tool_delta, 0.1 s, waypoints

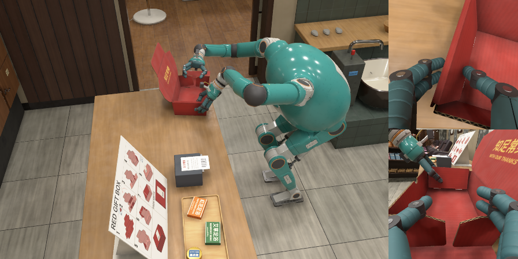R -47 1129 1751, -16 9 -98, -98 -13 15, 65, tips 0 -40 145, 12 42 146, -12 42 147. L -27 1171 1530, -64 76 -7, -14 -3 99, 25, tips 0 22 145, 12 -20 147, -12 -21 147. Base. Camera 1218, -3 65 76, 100 4 0

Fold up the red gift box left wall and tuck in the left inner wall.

R491497501501500499489t500505500i500495500m500495500 L500500500500500500497t500498499i500500500m500502500 B499500500
